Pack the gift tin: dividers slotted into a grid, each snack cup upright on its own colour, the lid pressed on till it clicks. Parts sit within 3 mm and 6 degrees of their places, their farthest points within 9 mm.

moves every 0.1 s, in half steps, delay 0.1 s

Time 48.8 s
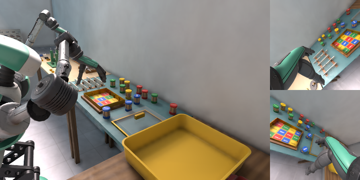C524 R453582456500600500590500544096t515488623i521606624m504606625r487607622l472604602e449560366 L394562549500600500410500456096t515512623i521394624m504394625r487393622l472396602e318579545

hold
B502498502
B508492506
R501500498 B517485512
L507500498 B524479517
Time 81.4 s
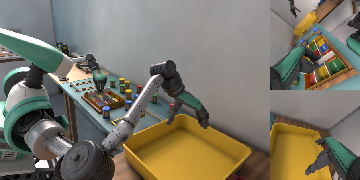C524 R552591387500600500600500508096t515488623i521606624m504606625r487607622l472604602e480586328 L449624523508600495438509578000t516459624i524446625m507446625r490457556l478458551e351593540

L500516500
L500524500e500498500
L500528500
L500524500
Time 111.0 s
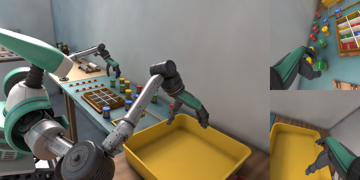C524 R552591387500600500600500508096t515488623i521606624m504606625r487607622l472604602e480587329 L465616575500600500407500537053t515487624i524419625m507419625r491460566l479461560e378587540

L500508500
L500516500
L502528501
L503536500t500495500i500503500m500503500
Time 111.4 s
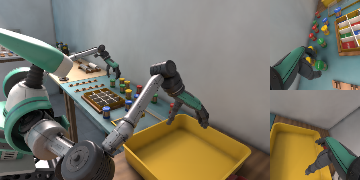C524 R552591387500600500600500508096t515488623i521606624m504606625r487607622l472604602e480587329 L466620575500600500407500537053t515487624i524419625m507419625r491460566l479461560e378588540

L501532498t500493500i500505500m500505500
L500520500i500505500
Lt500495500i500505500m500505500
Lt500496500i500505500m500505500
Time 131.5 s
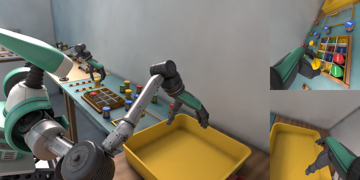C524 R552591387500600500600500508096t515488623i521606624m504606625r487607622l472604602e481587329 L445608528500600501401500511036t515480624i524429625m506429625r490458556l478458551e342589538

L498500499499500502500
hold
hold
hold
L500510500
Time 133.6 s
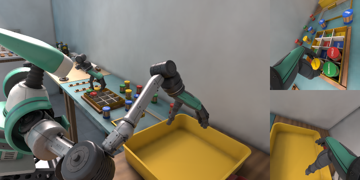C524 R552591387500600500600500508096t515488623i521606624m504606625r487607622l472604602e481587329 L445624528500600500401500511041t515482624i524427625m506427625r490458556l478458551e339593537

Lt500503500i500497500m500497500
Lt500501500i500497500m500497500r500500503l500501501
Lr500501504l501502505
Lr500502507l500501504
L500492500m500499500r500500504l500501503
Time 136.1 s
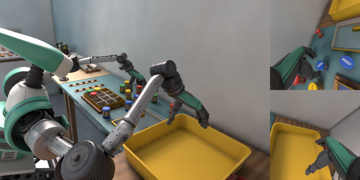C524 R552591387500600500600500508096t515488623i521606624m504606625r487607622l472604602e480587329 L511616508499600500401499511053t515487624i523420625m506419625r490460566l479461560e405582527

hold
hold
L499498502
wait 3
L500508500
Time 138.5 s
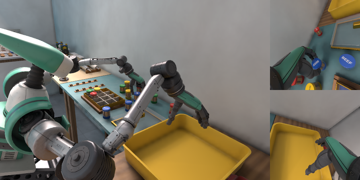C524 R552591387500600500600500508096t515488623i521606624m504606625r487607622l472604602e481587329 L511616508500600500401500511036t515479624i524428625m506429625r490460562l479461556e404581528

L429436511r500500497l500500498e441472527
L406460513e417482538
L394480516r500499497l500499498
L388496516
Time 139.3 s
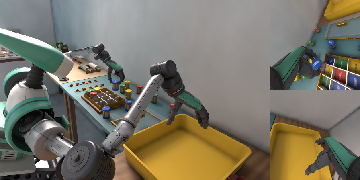C524 R552591387500600500600500508096t515488623i521606624m504606625r487607622l472604602e481587329 L474604514501600501401501511036t515480624i524429625m506430625r490459557l479459552e371581540

L410510511t500489498r500498499l500499499e413516498
L440514507
L466516503
L486512501
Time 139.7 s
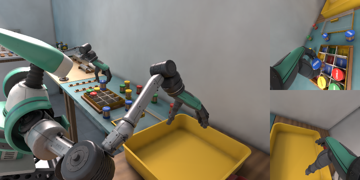C524 R551591387500600500600500508096t515488623i521606624m504606625r487607622l472604602e480587329 L455607517501600501401501511036t515480624i524428625m506429626r490457556l478458551e352585540

hold
hold
hold
hold
L499510502
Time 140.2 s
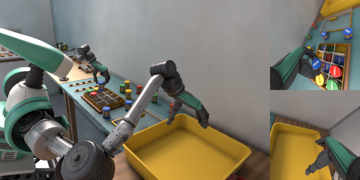C524 R552591387500600500600500508096t515488623i521606624m504606625r487607622l472604602e480587329 L454608517500600500401500511036t515480624i524428625m506429626r490457556l478458551e351585540

L499524502
L499542502
L500556500
L500554500
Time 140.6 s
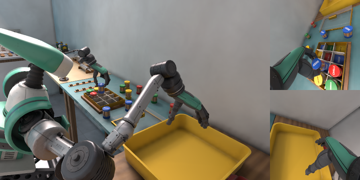C524 R552591387500600500600500508096t515488623i521606624m504606625r487607622l472604602e480587329 L453614517500600500401500511036t515480624i524428625m506429626r490457556l478458551e350588540

L500544500
L500530500
L500518500
L498508499
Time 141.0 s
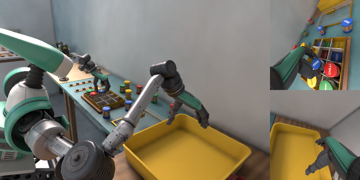C524 R552591387500600500600500508096t515488623i521606624m504606625r487607622l472604602e480587329 L454623517500600500401500511036t515480624i524428625m506429626r490457556l478458551e348590540

hold
L500502500
L500502500
Lt501492499i500504499m500504499
Lt500497500i500501500m500502500
Lt500501500i500499500m500499500
Lt500501500i500498500m500498500
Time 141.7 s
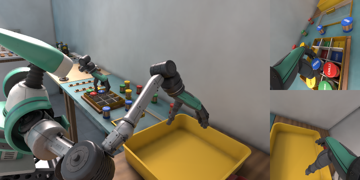C524 R552591387500600500600500508096t515488623i521606624m504606625r487607622l472604602e480587329 L454624517500600500401500511037t515480624i524428625m506429626r490457556l478458551e348590540

Lt500502500i500498500m500498500
Lt500502500i500497500m500497500
Lt500504500i500496500m500497500
Lt500502500m500495500r500502502l500501502
Lm500497500r500501504l500501503
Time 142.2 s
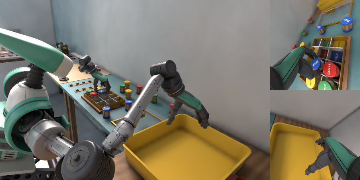C524 R552591387500600500600500508096t515488623i521606624m504606625r487607622l472604602e480587329 L454624517500600500401500511043t514483624i524425625m506425626r490457556l478458551e348591540

Lr500503505l501502506
L500498500r500501506l500501503
L500488500r500500504
L500474500t501502500i500497500m500498499r500500504l500500502
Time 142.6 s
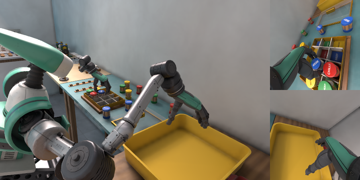C524 R552591387500600500600500508096t515488623i521606624m504606625r487607622l472604602e480587329 L454624517500600500401500511047t514484624i524423625m506423626r490460562l478460556e349590540

L506454502t501503500m500497499r500500502
L518444510i500497500r500500502e526478503
L546450523500492500500m500498500l500500502e549472504
L573466537500484500500r500500501e569476505
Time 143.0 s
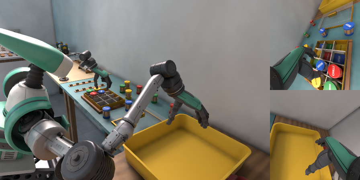C524 R551591387500600500600500508096t515488623i521606624m504606625r487607622l472604602e481587329 L457614519500600500401500511052t515487624i524420625m506420625r490460565l478460558e355586540

L588482544500478500500l501500501e580476501
L594494547500474500500l501501501
L595496548501472498500
L595500548501472498500
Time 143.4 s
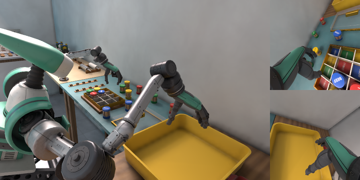C524 R552591387500600500600500508096t515488623i521606624m504606625r487607622l472604602e481587329 L476610528499600499400499494053t515487624i524419625m506419625r490460566l479461559e373582540

L597500549501474498500e588486479
L597502549501474498500e590482470
L596502551503472497500
L593502548503472497500
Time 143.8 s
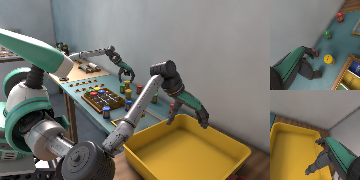C524 R552591387500600500600500508096t515488623i521606624m504606625r487607622l472604602e481587329 L497610539499600499403499474053t515487624i524419625m506419625r490460566l479461560e393579533

L584514543503478500500
L572522536503486500500
L546526523503492497500
L520524511
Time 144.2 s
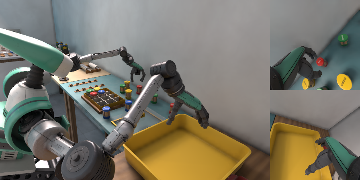C524 R552591387500600500600500508096t515488623i521606624m504606625r487607622l472604602e481587329 L514614547499600499408499461053t515487624i524419625m506419625r490460566l479461560e410581523

L503514505
hold
L502500501500500500500
hold
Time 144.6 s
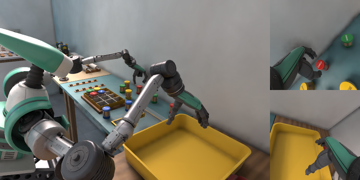C524 R551591387500600500600500508096t515488623i521606624m504606625r487607622l472604602e480587329 L515616548500600500408500460053t515487624i524419625m506419625r490460566l479461560e410582523

hold
L498498499
hold
hold
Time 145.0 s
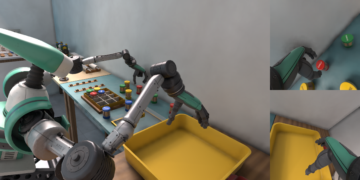C524 R552591387500600500600500508096t515488623i521606624m504606625r487607622l472604602e481587329 L516616548500600500408500460053t515487624i524419625m506419625r490460566l479461560e411582523

L500508500
L501518498
L503530500
L502536501t500497500i500503500m500502500
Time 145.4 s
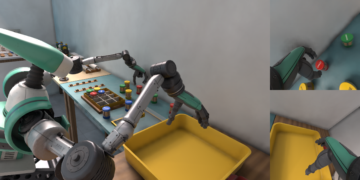C524 R552591387500600500600500508096t515488623i521606624m504606625r487607622l472604602e481587329 L516618548500600500408500460053t515487624i524419625m506419625r490460566l479461560e411583523

L500532500t500495500i500505500m500505500
L500518500i500505500
L498508499t500496500i500505500m500505500
Lt500496500i500505500m500505500
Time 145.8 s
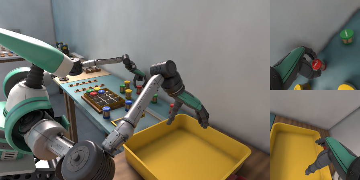C524 R552591387500600500600500508096t515488623i521606624m504606625r487607622l472604602e481587329 L516625548500600500408500460044t515483624i524424625m506424625r490460566l479461560e410586524

Li500505500
L500500500t499496500i500505500m500505500
Lt499501500i500501500m500505500
Lt500499500i500501500m501500500
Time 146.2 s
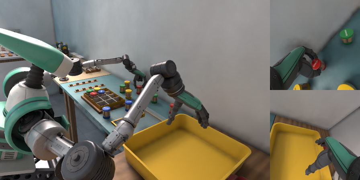C524 R552591387500600500600500508096t515488623i521606624m504606625r487607622l472604602e481587329 L516625548500600500408500460037t515481625i524429626m506428625r490460566l479461560e410586524

L500498500t501494499i499503499m500501499r500500499l500500499
L500488500t501488498i499505499m500502499r500500497l500500497
L498474499m499504499l501500497e501482496
L496452499t501489498i500506499m500505499r500500497
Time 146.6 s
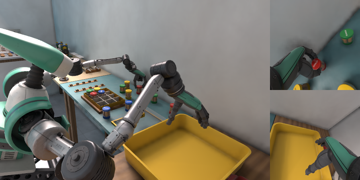C524 R552591387500600500600500508096t515488623i521606624m504606625r487607622l472604602e481587329 L516624548500600500408500460037t515480624i524429625m506429625r490460565l479461558e410586524

L491432498r500500497l501499497
L474426494500502500500
L450432492500508500500i499506499r500500497
L424452489500516500500r500500497l500500498
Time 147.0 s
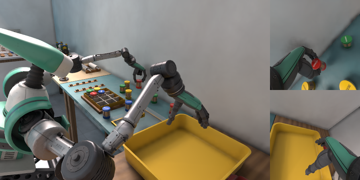C524 R552591386500600500600500508096t515488623i521606624m504606625r487607622l472604602e480587329 L512610547500600500408500462036t515480624i524429625m507429625r490460561l479460555e405579526

L407474483500524500500e403494555
L400488480499530502500r500499497l500500498e395500548
L397496480499532502500
L399500481499530502500
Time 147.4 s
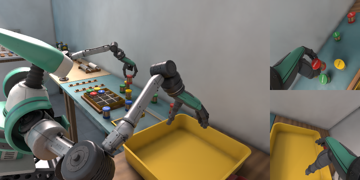C524 R552591387500600500600500508096t515488623i521606624m504606625r487607622l472604602e481587329 L495604544500600501403501476036t515480624i524429626m507429625r490460558l479460553e389578535

L399502481499530502500r499499499l500499499
L399502481497530503500
L400504480497530503500
L409508482499524502500r500498499l500499499
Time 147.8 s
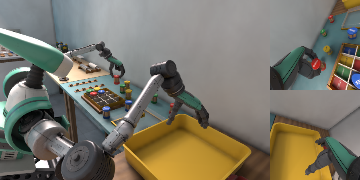C524 R552591387500600500600500508096t515488623i521606624m504606625r487607622l472604602e481587329 L471604540500600501400500501036t515480624i524429626m507429625r490458557l478459551e364584541

L425510484499516502500
L449514489499510502500
L474514494
L488510498
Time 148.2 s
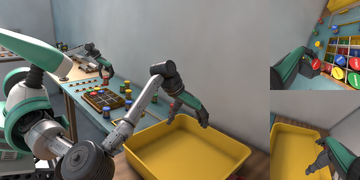C524 R551591387500600500600500508096t515488623i521606624m504606625r487607622l472604602e480587329 L457606537501600501401500511036t515480624i524429626m507429625r490457556l478458550e354587540

hold
L500500500499500502500
hold
hold
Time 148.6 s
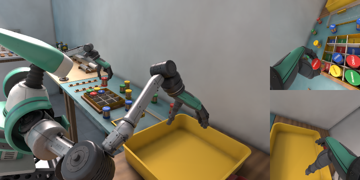C524 R552591387500600500600500508096t515488623i521606624m504606625r487607622l472604602e481587329 L456608537500600500401500512036t515480624i524429626m507429625r490457556l478458550e353588540

L500510500e493498499
L500522500e488500498
L500540500
L500554500
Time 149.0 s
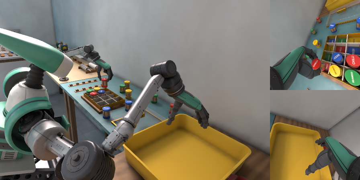C524 R552591387500600500600500508096t515488623i521606624m504606625r487607622l472604602e481587329 L456610537499600500401499512036t515480624i524429626m507429625r490457556l478458550e352588540

L500556500
L500544500
L500530500
L500518500
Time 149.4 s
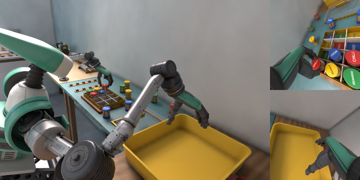C524 R552591387500600500600500508096t515488623i521606624m504606625r487607622l472604602e480587329 L456622537499600500401499512036t515480624i524429626m507429625r490457556l478458550e350591540

L498508499
hold
Lt502490499
hold
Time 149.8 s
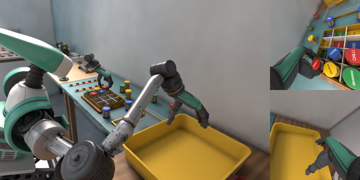C524 R551591387500600500600500508096t515488623i521606624m504606625r487607622l472604602e480587329 L456624537500600500401500512036t515480624i524429625m507429625r490457556l478458550e350591540

Lt502492499i499504499m499504499
Lt500497500i500501500m500501500
Lt499500500i500499500m500499500
Lt499501500i500499500m501498500
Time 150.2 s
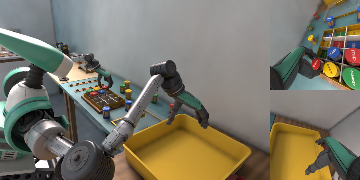C524 R552591387500600500600500508096t515488623i521606624m504606625r487607622l472604602e480587329 L456624537500600500401500512036t516480625i524429625m506429625r490457556l478458550e350591540

Lt500502500i500498500m500498500
Lt500502500i500497500m500497500
Lt500504500i500496500m500497500
Lt500502500i500496500m500496500r500501502l500501501
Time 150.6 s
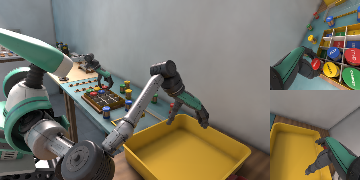C524 R552591387500600500600500508096t515488623i521606624m504606625r487607622l472604602e480587329 L456624537499600500401499512042t515483625i524426626m507426625r490457556l478458550e350592540

Lr500504504l501502505
Lt500499500r500501505l500501504
L500498500r500501503l501502504
L500488500r500499504l500501504
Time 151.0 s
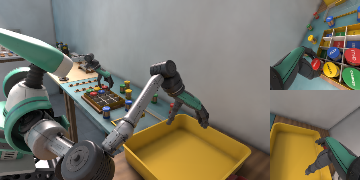C524 R552591387500600500600500508096t515488623i521606624m504606625r487607622l472604602e480587329 L456624537500600500401500512046t515484625i524423626m507423625r490459560l478460554e350591540

L500474500l501501504
L506456502r500499503
L516444508t500502500i500497500m500498500r500500502
L543450520t500504500i500496500m500497500l500500501e553476505
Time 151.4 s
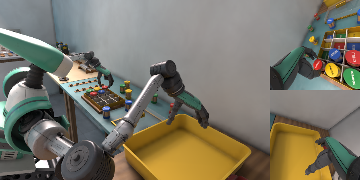C524 R551591387500600500600500508096t515488623i521606624m504606625r487607622l472604602e480587329 L457619537500600500401500512046t515484625i524423626m507423625r490459564l479461558e351590540

L571464530m500497500r500501501e573472503
L589482537t500502500r500501501
L592496540
L582512536
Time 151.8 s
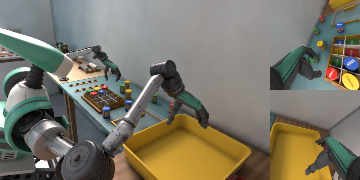C524 R552591387500600500600500508096t515488623i521606624m504606625r487607622l472604602e481587329 L473611544499600500401499512053t515487625i524419626m507419625r490459565l479461559e372585540

L568520530r500500501
L542524519
L519522508
L505514504
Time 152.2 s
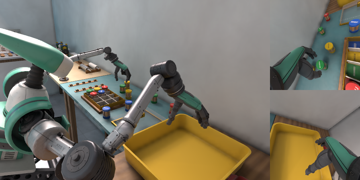C524 R552591387500600500600500508096t515488623i521606624m504606625r487607622l472604602e481587329 L485614549499600500401499512053t515487625i524419626m507419625r490460566l479461559e381586539

hold
L500500500
hold
hold
hold
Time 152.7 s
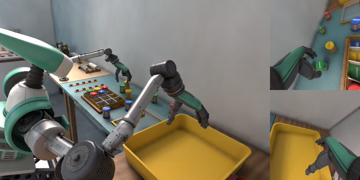C524 R552591387500600500600500508096t515488623i521606624m504606625r487607622l472604602e481587329 L486616550500600500401500512053t515487625i524419626m507419625r490460566l479461559e382587539

L500508500
L501518498
L501530498
L500536500t500497500i500503500m500503500
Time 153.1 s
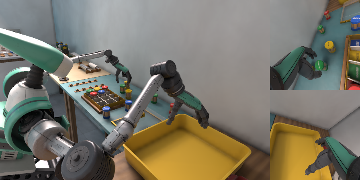C524 R552591387500600500600500508096t515488623i521606624m504606625r487607622l472604602e481587329 L486620549500600500401500512053t515487625i524419626m507419625r490460566l479461559e381588539

L500530500t500495500i500505500m500505500e493506502
L500520500i500505500m500505500
Lt500495500i500506500m500505500
Lt500496500i500506500m500505500
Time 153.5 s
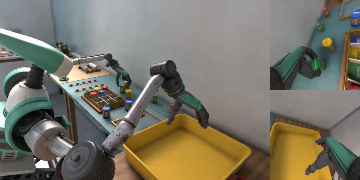C524 R552591387500600500600500508096t515488623i521606624m504606625r487607622l472604602e481587329 L486625549500600500401500512043t515482625i524425626m507425625r490460566l479461559e381589539

Lt500496500i500506500m500505500
Lt500495500i500506500m500505500
Lt500498500i499502500m500501500
Lt500493499i499503499m500502499r500500499l500500499
L500498500t501488497i499504498m500504498r500500497l501500497
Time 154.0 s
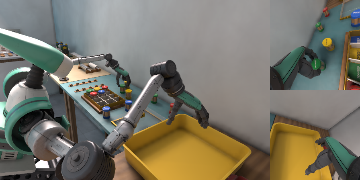C524 R552591387500600500600500508096t515488623i521606624m504606625r487607622l472604602e481587329 L486625549500600500401500512038t515481625i524429626m507428626r490460566l479461559e381589539

L500488500
L498472499t501488498i499507499m500506499r500500497
L497446497r500500497l501500497
L494424492
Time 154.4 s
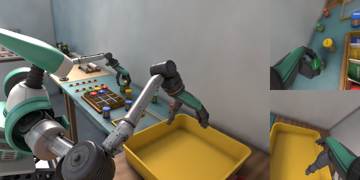C524 R552591387500600500600500508096t515488623i521606624m504606625r487607622l472604602e481587329 L486621550500600500401500512036t515480624i524429625m507428625r490460563l479461556e381587539

L478422474r500500497
L459432453r500500497l500500498e459470502
L440458435
L430482424r500499497l500499498
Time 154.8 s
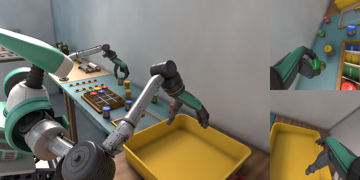C524 R552591387500600500600500508096t515488623i521606624m504606625r487607622l472604602e481587329 L481607544500600500401500512036t515480625i524429626m507429626r491460560l480461554e378583539

L433502427
L443510437
L462514455i500506499r499499499l500499499
L479516475
